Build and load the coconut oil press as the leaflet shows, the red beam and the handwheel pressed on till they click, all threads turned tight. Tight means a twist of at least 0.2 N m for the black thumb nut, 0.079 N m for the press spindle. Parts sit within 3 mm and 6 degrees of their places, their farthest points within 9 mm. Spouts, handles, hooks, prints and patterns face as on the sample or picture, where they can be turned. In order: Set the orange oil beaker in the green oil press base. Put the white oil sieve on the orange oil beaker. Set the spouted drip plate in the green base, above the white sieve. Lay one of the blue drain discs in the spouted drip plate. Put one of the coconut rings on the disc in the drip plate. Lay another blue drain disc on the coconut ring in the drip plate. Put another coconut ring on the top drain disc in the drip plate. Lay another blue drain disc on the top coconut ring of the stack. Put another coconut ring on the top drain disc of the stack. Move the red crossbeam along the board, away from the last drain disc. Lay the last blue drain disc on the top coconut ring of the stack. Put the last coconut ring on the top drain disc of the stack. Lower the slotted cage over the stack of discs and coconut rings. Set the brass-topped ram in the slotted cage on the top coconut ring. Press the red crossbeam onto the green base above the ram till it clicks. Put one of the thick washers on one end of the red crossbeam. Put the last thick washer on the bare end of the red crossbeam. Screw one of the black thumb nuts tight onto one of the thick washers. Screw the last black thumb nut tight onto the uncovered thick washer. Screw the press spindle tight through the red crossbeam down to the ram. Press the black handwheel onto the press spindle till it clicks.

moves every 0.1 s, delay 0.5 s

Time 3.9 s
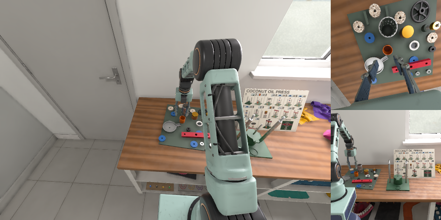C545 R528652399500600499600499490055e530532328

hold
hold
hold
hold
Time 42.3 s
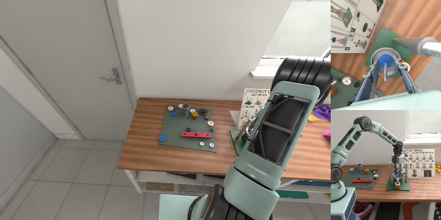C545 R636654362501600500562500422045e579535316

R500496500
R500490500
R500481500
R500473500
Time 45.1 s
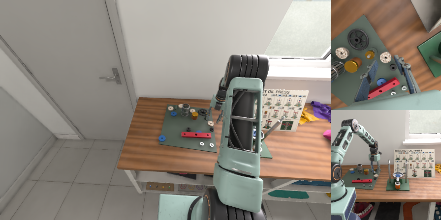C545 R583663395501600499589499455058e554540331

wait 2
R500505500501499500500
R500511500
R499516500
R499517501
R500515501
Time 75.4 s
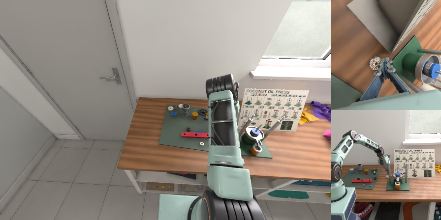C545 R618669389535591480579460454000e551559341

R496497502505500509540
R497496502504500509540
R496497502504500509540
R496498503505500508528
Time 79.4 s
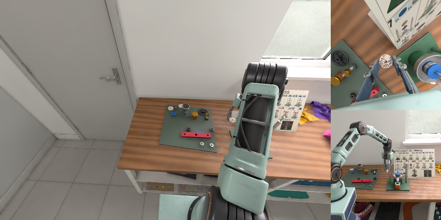C545 R616650389501600500587500450044e568540327

R527479465
R521491470
R515501477
R506508486
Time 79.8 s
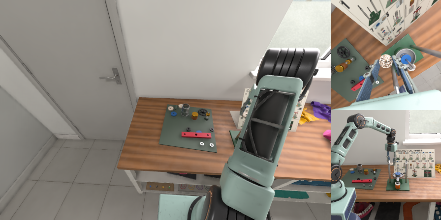C545 R627629377500600500588500452044e569529317

R501509493
R499506498
hold
hold
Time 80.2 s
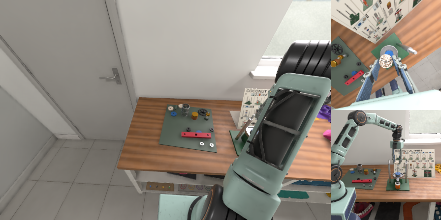C545 R636624364500600500588500452044e573525310

hold
hold
hold
hold
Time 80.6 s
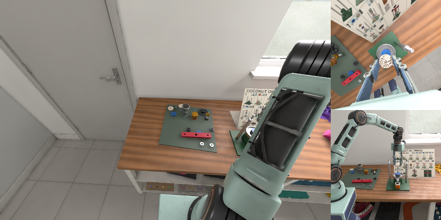C545 R636627362500600500588500452044e573525310

R499504499501499499500
R499508499
R499511499
R500514500
R500521500
R500527500
R500530500
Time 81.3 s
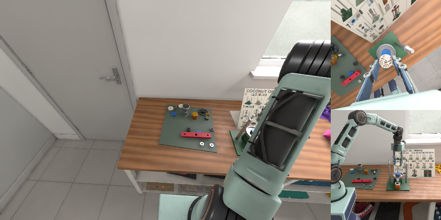C545 R636628362501600500588500453044e573524310

R500527500
R500520500
R499512500
R499506500
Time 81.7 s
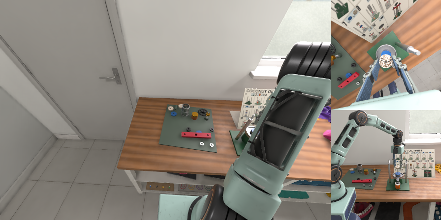C545 R636635362501600500588500453044e575527312

hold
hold
R500501500500500500510
hold
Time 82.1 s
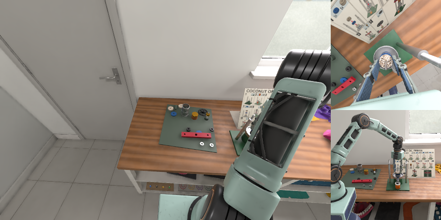C545 R636646362501600500588500453044e577531314

hold
hold
R500496500
R500490500
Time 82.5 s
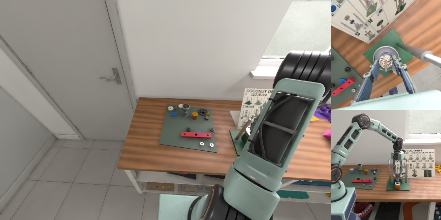C545 R636646362501600501588499453044e577531314

R498487494
R494487485
R486484475500498500500
R476479469501496500500
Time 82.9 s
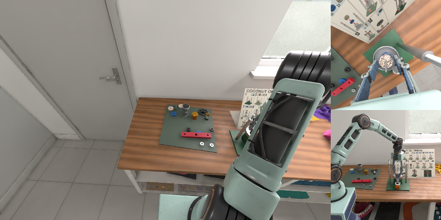C545 R636646362501600501588500453054e577531314

R466476471501495499500
R458476478500493499500
R450479489500492500500
R443482500500491500500
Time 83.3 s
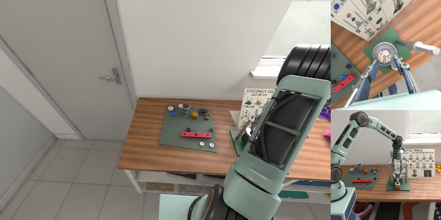C545 R633640356501600501589499454054e573524309

R440485510501491500500
R439489517501491501500
R442492522500491501505
R444495527501491500500
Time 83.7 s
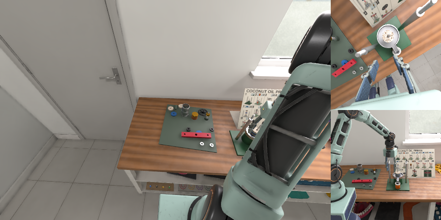C545 R616630346502600503593499462054e560510296

R444498530501491500500
R446500532501491500500
R448502535501491501500
R449504536502491501500
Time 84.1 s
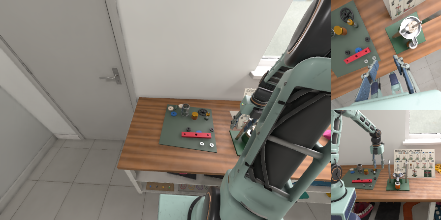C545 R590625353502600505597499475055e548504290

R449507538502492501500
R451509539502494500500
R453511540501496500500
R454513540
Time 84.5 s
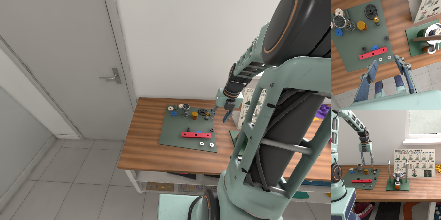C545 R566625367502600507599499488059e542505293

R455517541501499501500
R458520542
R461524542
R464529542
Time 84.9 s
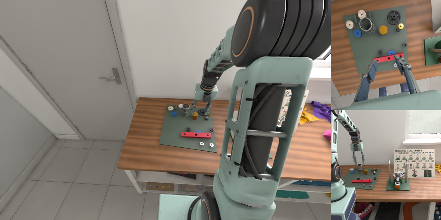C545 R545628384502600508600499498059e536510304

R470535540
R477541536
R487542529
R496540520
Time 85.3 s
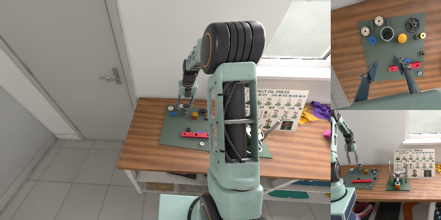C545 R526637402501600508600499499059e528523320

R502533513
R505522507
R504512503
hold
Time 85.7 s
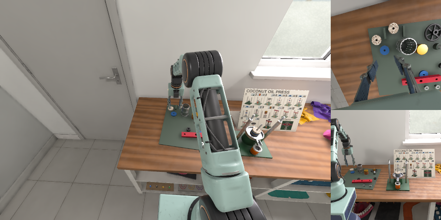C545 R515654417501600508600499499059e523542334

hold
hold
hold
hold
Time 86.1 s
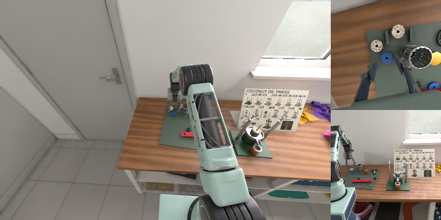C545 R516664420501600509600499499059e523550338

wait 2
R500505500
R500510501500501500500
R500514501
R501515501
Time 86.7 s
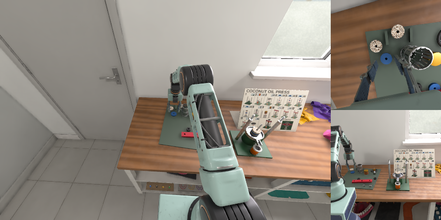C545 R516664420501600509600499499059e523550338

R501514500
R500509500
R500504500
hold
hold
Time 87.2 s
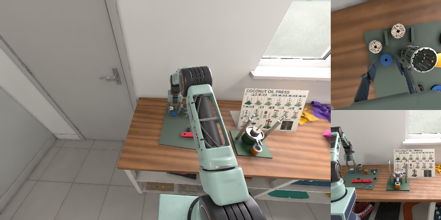C545 R516669421501600509600499498059e523554340

R500500500500500500482
hold
hold
hold
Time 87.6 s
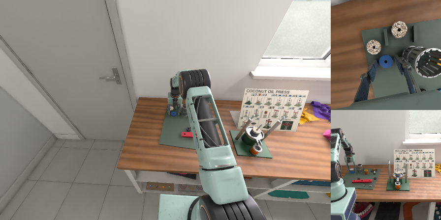C545 R516672421501600509600499498059e523555340

hold
hold
hold
hold
R500493500
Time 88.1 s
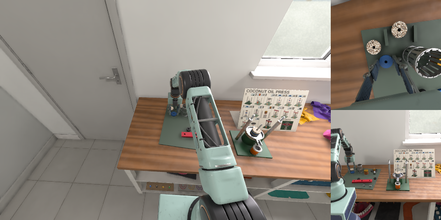C545 R516672421501600509600499498045e523555340

R500484500
R499471499
R498460497
R501449493
R505442491e500465481
R512440488499501500500
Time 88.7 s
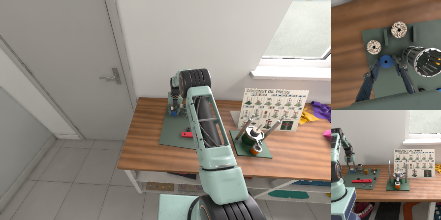C545 R516669421501600509600499498045e523553339

R518443485
R526447482499501500500
R533451479
R539456478499501500500
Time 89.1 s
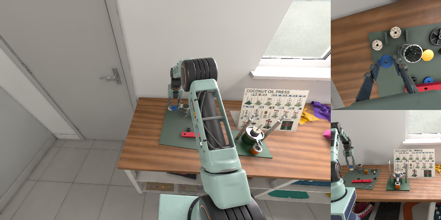C545 R517648418501599510600500498045e523539332

R543461477499502500500
R547467476
R549471476
R551476475500501500500
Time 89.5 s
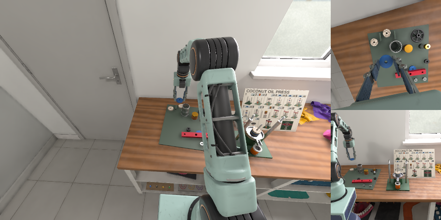C545 R528625411501600510600500497045e529524321

R554479474
R555483474499501499500
R556486475499502499500
R556490475
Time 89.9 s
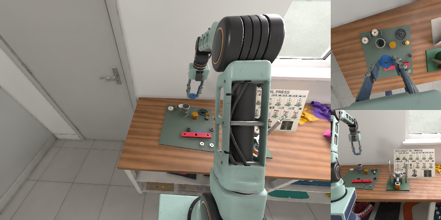C545 R547610400501600509600500495045e537514310

R556492475
R557495475500501500500
R557499475
R557503476499501499500
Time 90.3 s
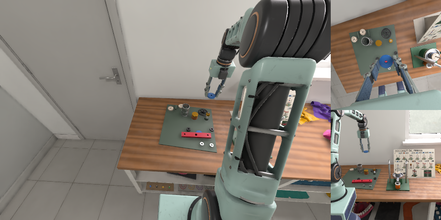C545 R571602389501600509600499493045e544509302

R558506476499502499500
R557510477
R556514477500501500500
R553520479
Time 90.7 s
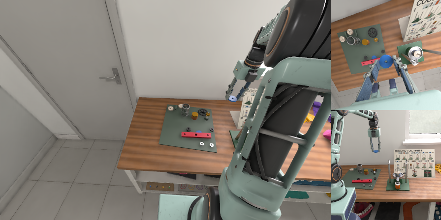C545 R596600378501600509600500492045e552508298

R546525482501501499500
R534529488
R521530494
R508530499
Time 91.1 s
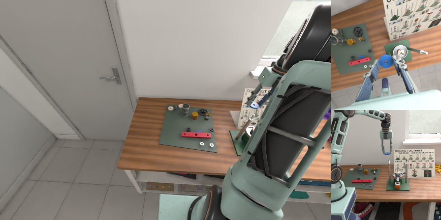C545 R621604368501600508599500490045e562512299

R501529501
R499523501
R499516500
R499508500
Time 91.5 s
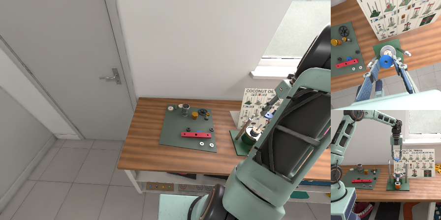C545 R636616362501600509599500489045e572518302

hold
hold
hold
hold
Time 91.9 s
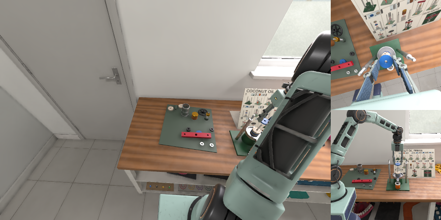C545 R636626362502600509599499489045e574520304

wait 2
R501503499
R501507498
R500510499
R500511500
R500517500
R500522500
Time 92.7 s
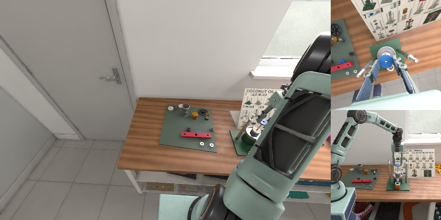C545 R636627362502600509599499489045e574521304

R500525500
R500524500
R500519500
R500511500
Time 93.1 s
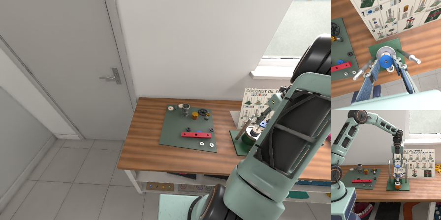C545 R637631362502600509599499489045e575522305

hold
hold
R500500500
hold
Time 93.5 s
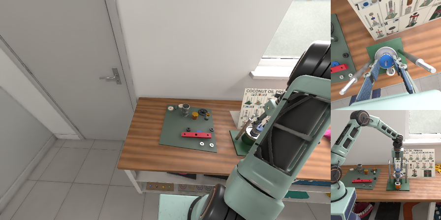C545 R636642362502600509599499489045e578526308

R500500500500500500510
hold
hold
hold
hold
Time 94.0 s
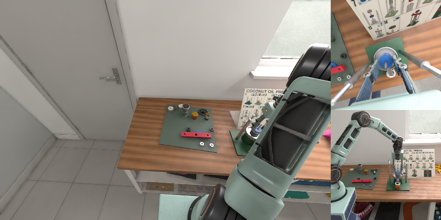C545 R637643362502600509599499489045e578526308

R500495500
R499490501
R497489508
R493492518500499500500
R485492531500497500500
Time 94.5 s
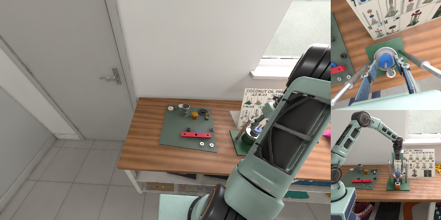C545 R636643362502600509599499489055e578526308

R476491541500495500500
R468491544501492500500
R462492544501490500500
R457493542501488500500
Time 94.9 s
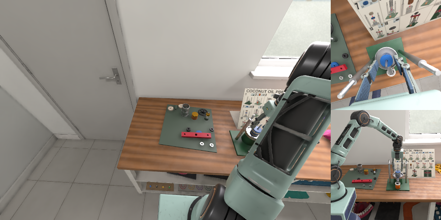C545 R636640364502600509599499489055e577526309

R453495540501487501500
R452498536501487501500e481504514
R450499534502486500503e480504513
R448500532502486500500e481504511
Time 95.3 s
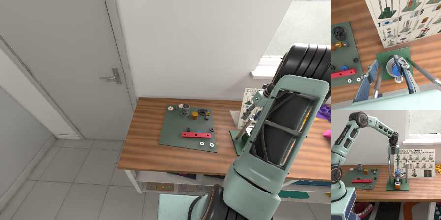C545 R624636381501600510600499498055e571528315

R447501529502487501500
R446503528501487501500
R445505527501487501500
R444506525501487501500
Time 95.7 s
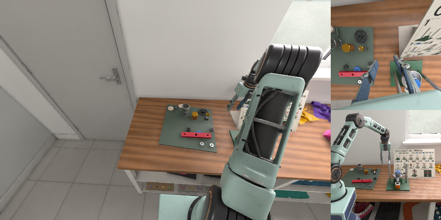C545 R604634398499599511598500518055e563531321

R445507523502487501500
R443508522502486501500
R444510521501486501500
R443512520501487501500
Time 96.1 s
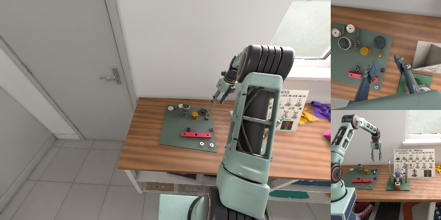C545 R580635411496599512593500537058e555533326

R444515519501487501500
R444517518501487501500
R445520517501487501500
R448524515502488501500
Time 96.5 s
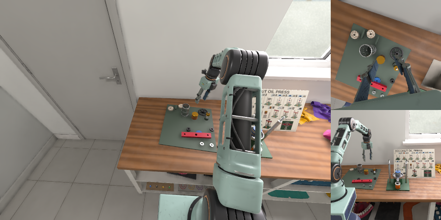C545 R556638421492599512583500555058e547539332

R452528513502490501500
R463530510501494501500
R475529507501497500500
R488522503
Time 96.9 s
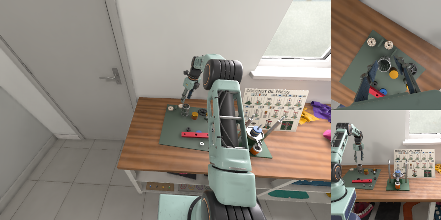C545 R531645429489599511571500571058e538550339

R495514501
R500507501500500501500
hold
hold
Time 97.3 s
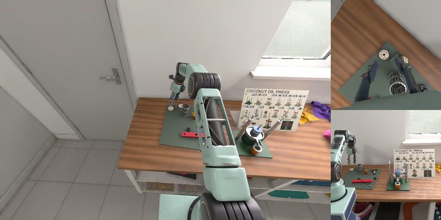C545 R513657434487599510561500579058e530563343

hold
hold
hold
hold
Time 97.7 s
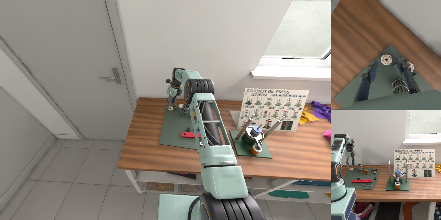C545 R511663435486599510561500580058e530566344

R500505500
R500511500
R499517500501500499500
R499518501
R500515500
R501511500
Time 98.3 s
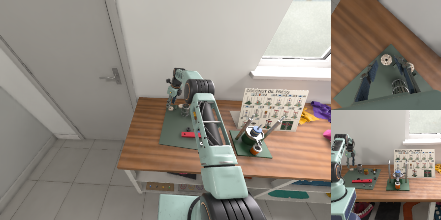C545 R511663435486598511561500579058e530567344

hold
hold
R500500500500500500484
hold
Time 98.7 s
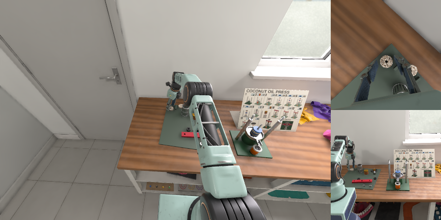C545 R511670435487599511561499579058e529570345

hold
hold
hold
hold
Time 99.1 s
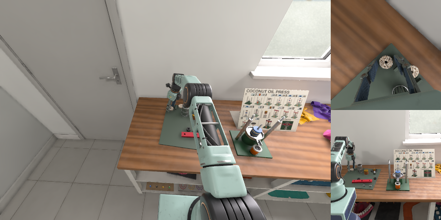C545 R511672435487598511561499579057e529571345

R500493500
R500485500
R502473499
R506465497
R516458491
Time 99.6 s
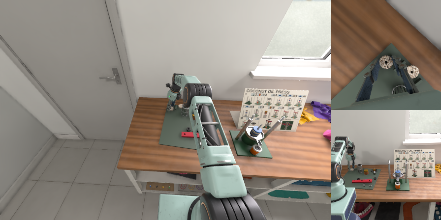C545 R511672435487598511561499579044e529571345

R527455485
R535456480
R540459478
R543462476499501500500
